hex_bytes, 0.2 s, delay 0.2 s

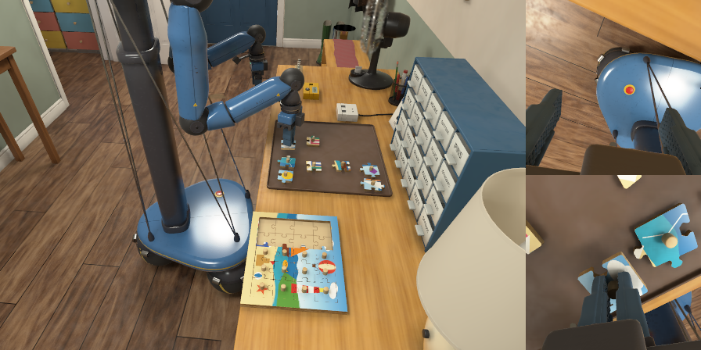R 92 695 1015, 0 100 0, -46 0 -89, 11. L -23 697 1434, 0 100 0, 13 0 -99, 94. Base. Camera 750, 0 64 77, 100 0 0

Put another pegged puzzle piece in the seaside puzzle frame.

932A357FC7FA7F65A2FFF800800800800800800000800800800
